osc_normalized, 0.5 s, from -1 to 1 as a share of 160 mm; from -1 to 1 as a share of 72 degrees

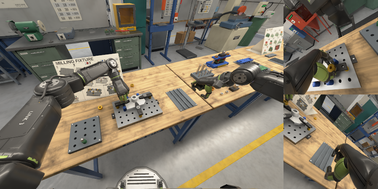R 491 -332 166, 0 0 -100, 91 42 0, 21, tips 16 21 106, 17 72 108, 6 44 74, -10 40 66, -21 39 60. L 517 120 90, -1 0 -100, 81 58 -1, 23, tips 15 -28 124, 24 -64 125, 6 -67 125, -10 -43 56, -22 -42 51. Base. Head -1 46. Camera 104 -3 570, 69 -1 -72, -2 -100 0

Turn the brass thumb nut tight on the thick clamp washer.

[0.001, -0.002, -0.001, 0.000, 0.000, 0.000, 0.56, 0.000, 0.000, 0.000, 0.000, 0.000, 0.000, 0.000, 0.000, 0.000, 0.000, 0.000, 0.000, 0.000, 0.000, 0.000, 0.001, -0.005, -0.003, 0.000, -0.003, 0.235, 0.38, 0.032, 0.100, 0.020, 0.006, -0.066, 0.011, -0.002, -0.065, 0.016, 0.000, 0.000, 0.000, 0.000, 0.000, 0.000, 0.000, 0.000, 0.000, 0.000, 0.000]
